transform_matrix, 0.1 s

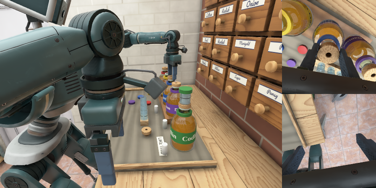R 309 -318 234, 0 0 -100, 0 -100 0, 110. L 534 264 209, 2 1 -100, 27 -96 0, 43. Base. Camera 371 -547 443, -2 93 -38, 100 0 -5
right matrix: 1.000 0.000 0.001 0.309 0.000 -1.000 0.000 -0.318 0.001 0.000 -1.000 0.234; gripper: 0.110
left matrix: 0.962 0.271 0.015 0.534 0.271 -0.962 0.007 0.264 0.017 -0.002 -1.000 0.209; gripper: 0.043
base: 0.000 0.000 0.000

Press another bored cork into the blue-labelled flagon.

right matrix: 1.000 0.000 -0.001 0.310 0.000 -1.000 0.000 -0.318 -0.001 0.000 -1.000 0.233
left matrix: 0.963 0.271 0.009 0.534 0.270 -0.963 0.007 0.263 0.011 -0.004 -1.000 0.193; gripper: 0.033
